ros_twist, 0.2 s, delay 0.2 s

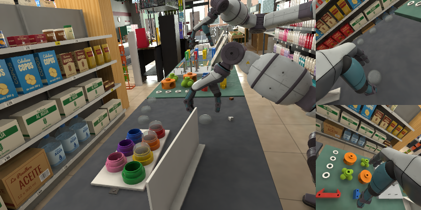R 763 58 272, 0 0 -100, 100 0 0, 119, tips 21 -14 152, 30 130 154, 6 130 155. L 520 577 62, 0 0 -100, -94 -34 0, 82, tips 21 -7 153, 30 -109 155, 6 -109 155. Base. Camera 179 1320 402, 58 -73 -35, -80 -58 -12

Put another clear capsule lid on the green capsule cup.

right_twist: {linear: {x: 0.000, y: 0.000, z: 0.000}, angular: {x: 0.00, y: 0.00, z: 0.00}}
right_gripper: {position: 0.119}
right_thumb: {thumb_x: 0.000, thumb_y: 0.000, thumb_z: 0.000}
right_index: {index_x: 0.000, index_y: 0.000, index_z: 0.000}
right_middle: {middle_x: 0.000, middle_y: 0.000, middle_z: 0.000}
left_twist: {linear: {x: -0.001, y: 0.001, z: -0.050}, angular: {x: 0.04, y: -0.02, z: -0.01}}
left_gripper: {position: 0.055}
left_thumb: {thumb_x: 0.001, thumb_y: -0.031, thumb_z: 0.000}
left_index: {index_x: 0.000, index_y: 0.036, index_z: 0.000}
left_middle: {middle_x: 0.000, middle_y: 0.022, middle_z: 0.000}
cmd_vel: {linear: {x: 0.000, y: 0.000}, angular: {z: 0.00}}
